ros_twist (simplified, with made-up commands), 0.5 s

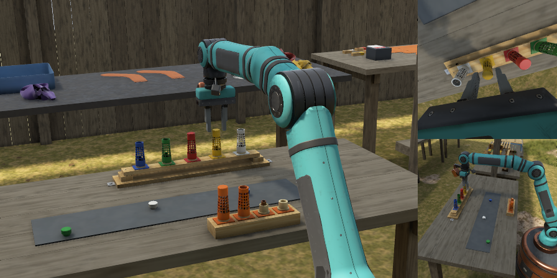R 892 69 136, 0 0 -100, 0 100 0, 36. Camera -786 497 634, 93 -22 -30, -24 -97 -3

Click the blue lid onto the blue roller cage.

twist: {linear: {x: -0.196, y: -0.014, z: -0.030}, angular: {x: 0.00, y: 0.00, z: 0.00}}
gripper: {position: 0.036}
